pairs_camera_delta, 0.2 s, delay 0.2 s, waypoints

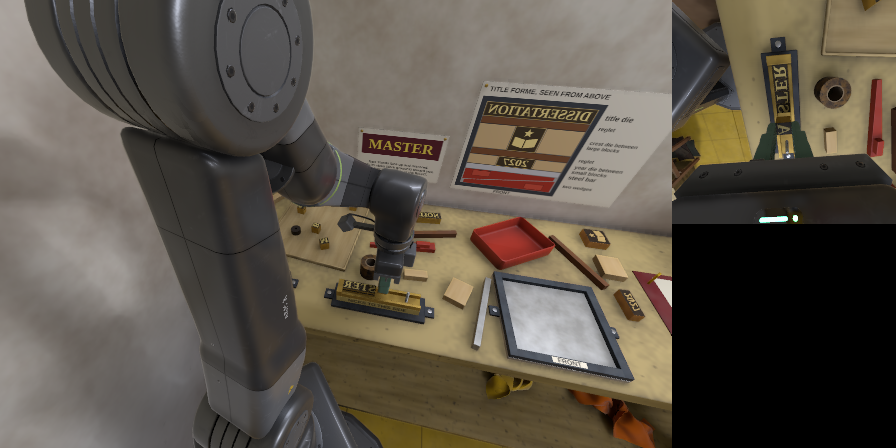R 102 121 632, 0 73 68, 22 -66 71, 21. Camera 604, 0 -73 -68

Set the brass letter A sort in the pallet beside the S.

position x=-1 y=+6 z=+6 grip=-21
